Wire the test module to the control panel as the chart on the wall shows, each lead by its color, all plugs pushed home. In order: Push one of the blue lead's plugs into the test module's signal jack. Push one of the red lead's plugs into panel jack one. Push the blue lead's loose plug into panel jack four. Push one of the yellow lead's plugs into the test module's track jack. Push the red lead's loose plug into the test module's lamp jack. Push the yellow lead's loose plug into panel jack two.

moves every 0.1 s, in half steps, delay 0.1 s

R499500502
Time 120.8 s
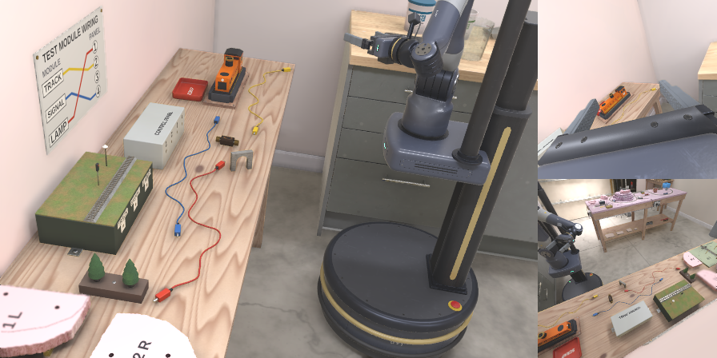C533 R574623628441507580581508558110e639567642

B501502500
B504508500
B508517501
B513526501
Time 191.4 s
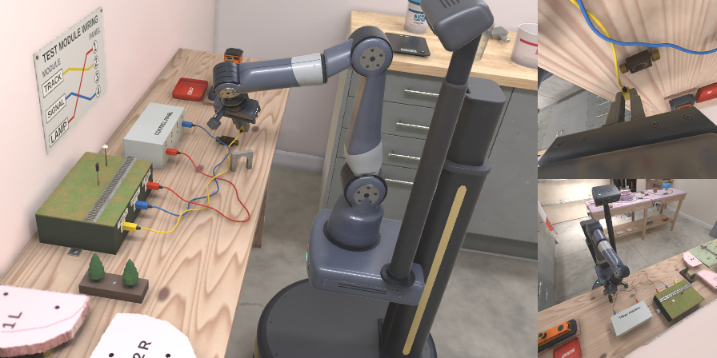C533 R496680591516582555404500527012e570609560

R469476493500464500500
R467484493500462500500
R467490493499462502500
R467490491499462502500
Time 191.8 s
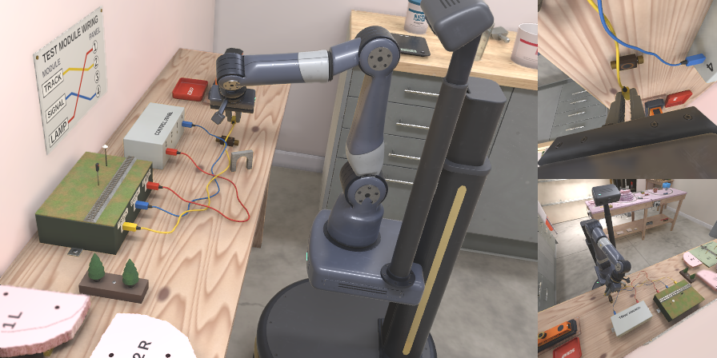C533 R489675589500582558400500499012e573609560

R467490491500462500500
R467490491500462500500
R466490488500462500500
R471492486500462500500
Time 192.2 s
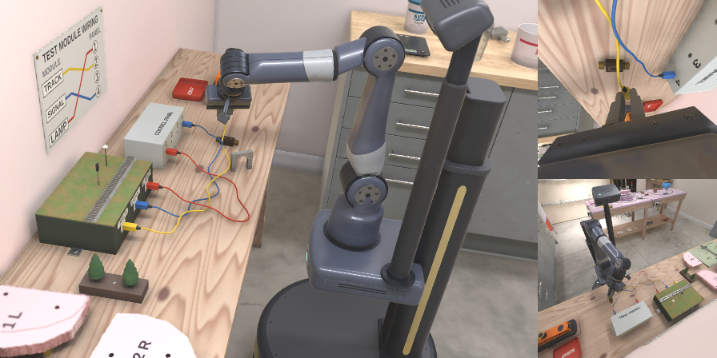C533 R482673587484582555404500471012e575609560

R473494484498462499500
R478496481498462501500
R483500479499464502500
R486502475500462500500
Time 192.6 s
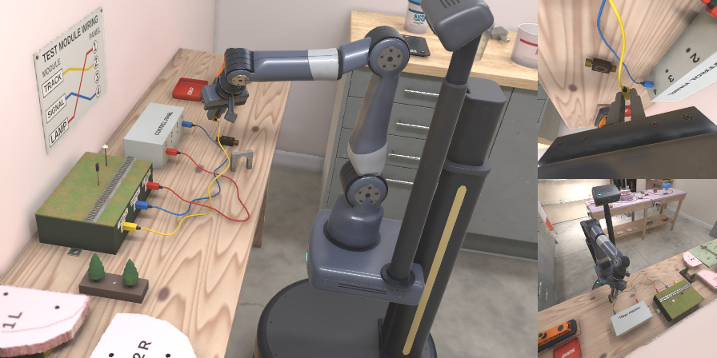C533 R477672584470582549415500448012e578608560

R487502473500462500500
R489504474500464500500
R491504473498462499500
R489504472498462499500
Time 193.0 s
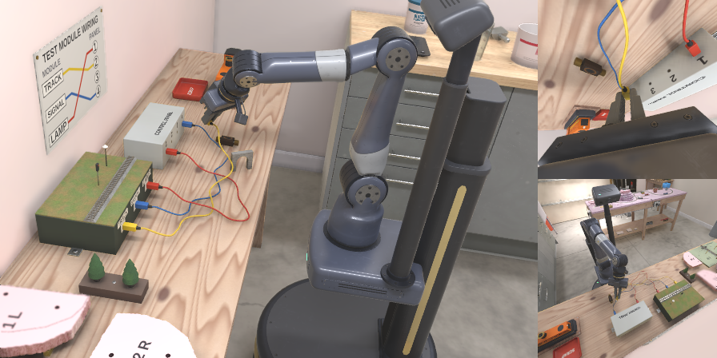C533 R473673577456582538435501424012e583608561

R489504472500462500500
R487506471500464500500
R485510473498464501500
R481518478498466499500
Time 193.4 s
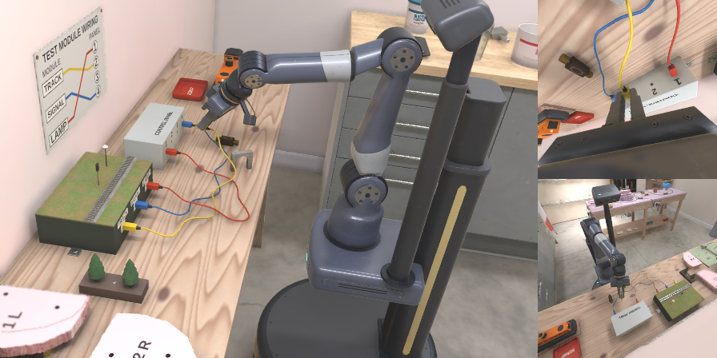C533 R470674570448582524459500409012e584608561

R476526481500468500500
R473530484500474500500
R475530487500480500500
R477528492500484500500
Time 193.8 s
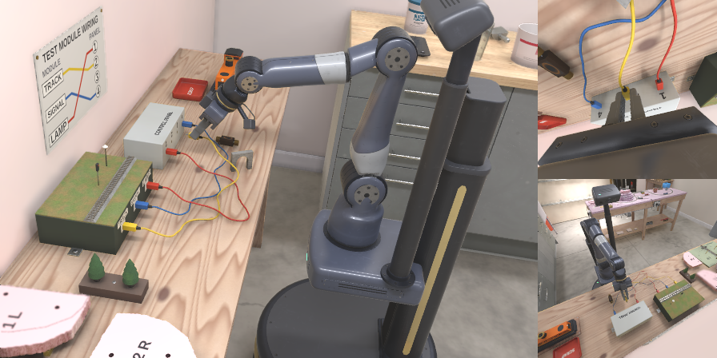C533 R465680566444582511480500402012e579608561

R485520496500490500500
R492510498
hold
hold
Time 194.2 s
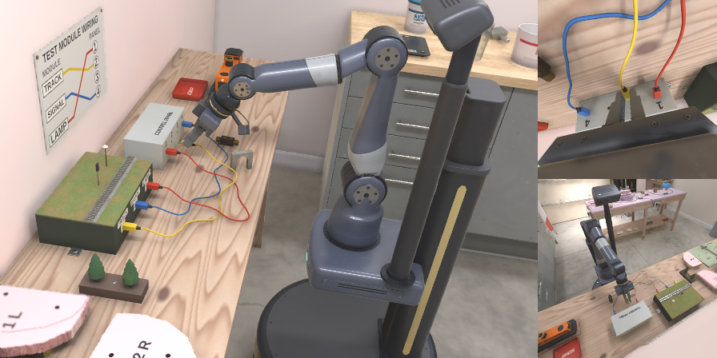C533 R462684565443582508487500401012e576608561

hold
R491498504
R480496505
R481498503
R485498502499498502500
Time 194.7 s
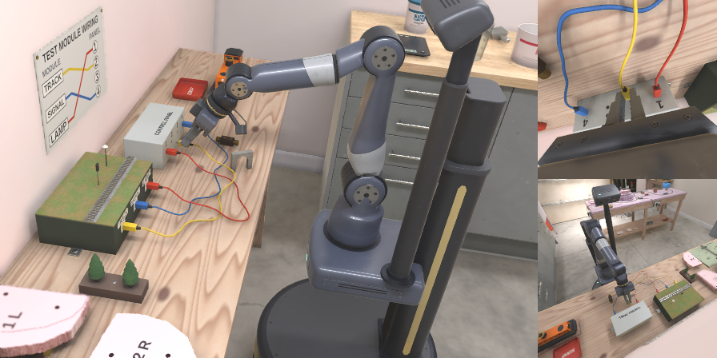C533 R459683566443582508486500401012e573609561

R485498502
R484498504500500500500
R481498503
R479500502
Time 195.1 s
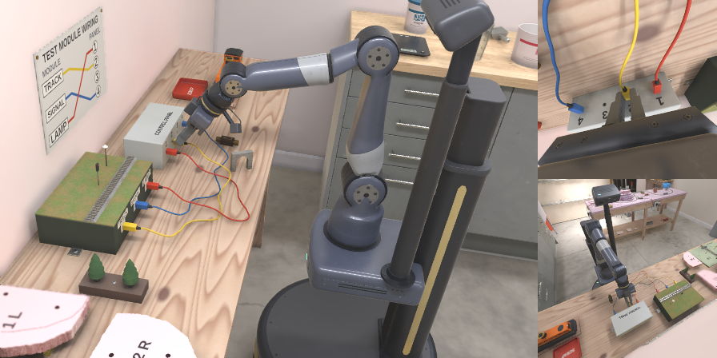C533 R456683566444582508487500401012e570609561

R479500502
R474500503
R472500503
hold
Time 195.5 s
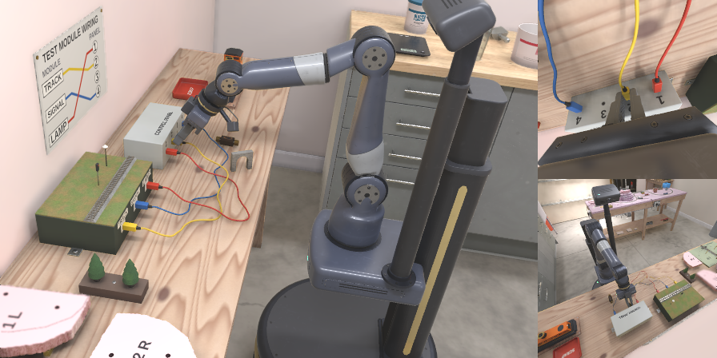C533 R456683566446584508487501401012e568609561

hold
R489500501
R504500499
R507500498
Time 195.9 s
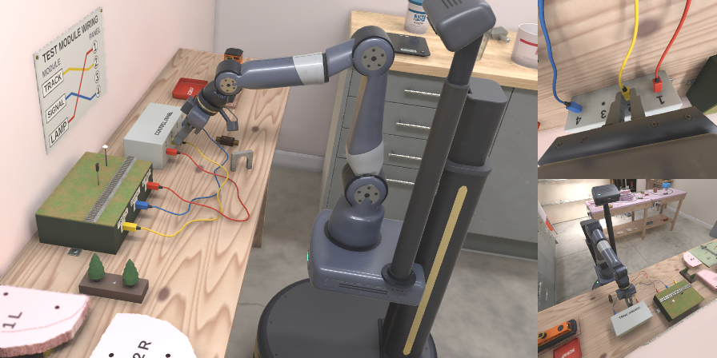C533 R456683566444583508487500401012e570609561

R507498498
hold
hold
R504498499498500499512
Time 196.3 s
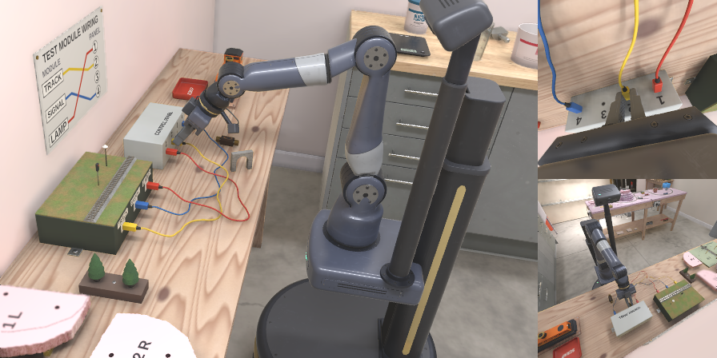C533 R456683566443582508487500401012e570609561

R502498499498500499521
R502496501
R502494501
R506490500
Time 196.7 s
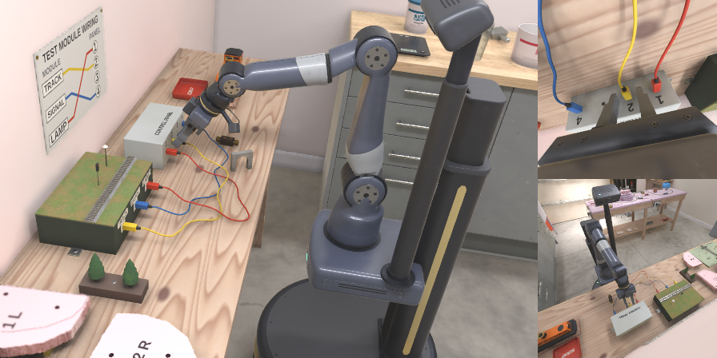C533 R456683566443582507487500401033e571609561

R513486499
R521474498
R530464496
R540452497
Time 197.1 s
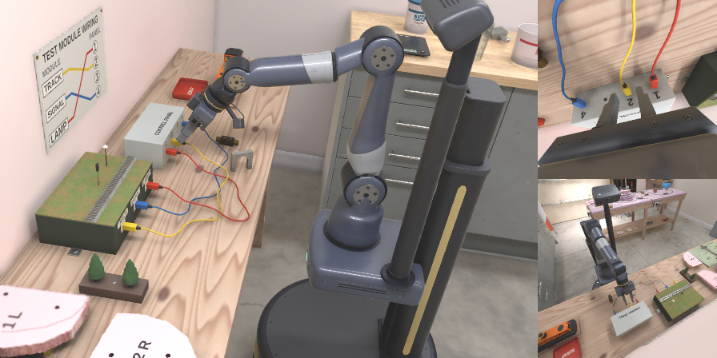C533 R460678565443582507487500401033e577608561

R549444495
R549444495
R543452496
R534460497
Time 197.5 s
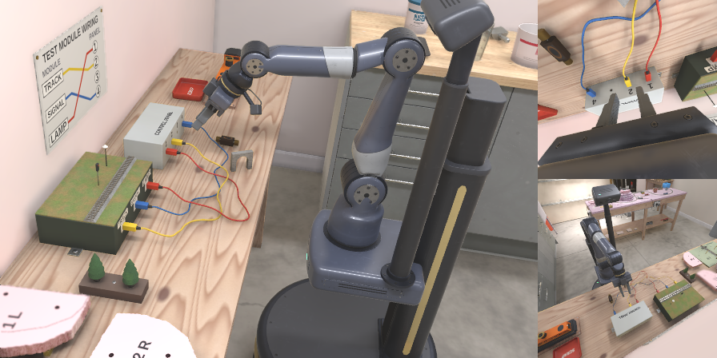C533 R470666564443582507487500401033e589609561

R525472499
R513486499
hold
hold
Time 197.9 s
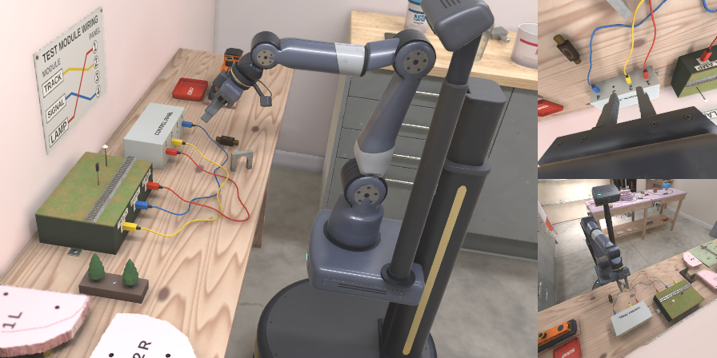C533 R474662564443582507487500401033e592609561

hold
hold
hold
hold
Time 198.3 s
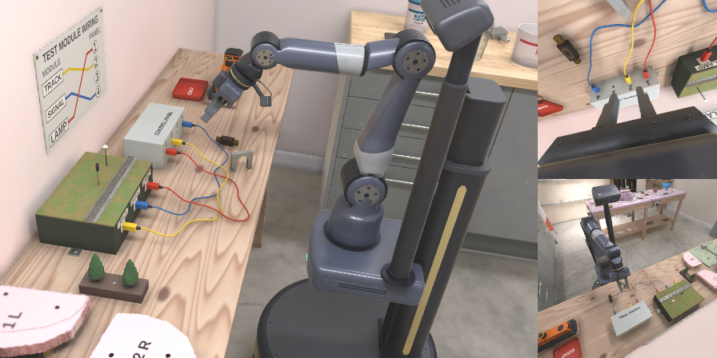C533 R474662564443582507487500401033e592609561

R500500500
hold
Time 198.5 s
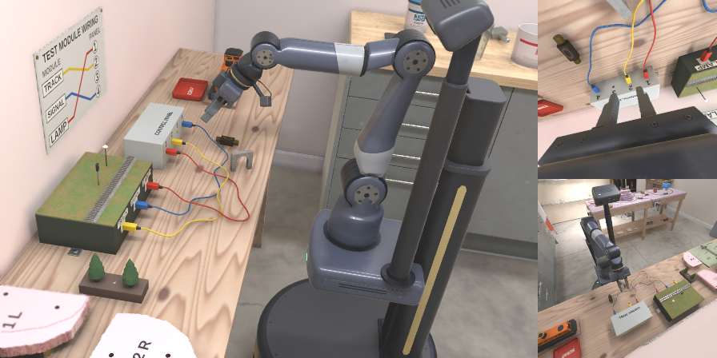C533 R474662564443582507487500401033e592609561

hold
hold
hold
hold
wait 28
done
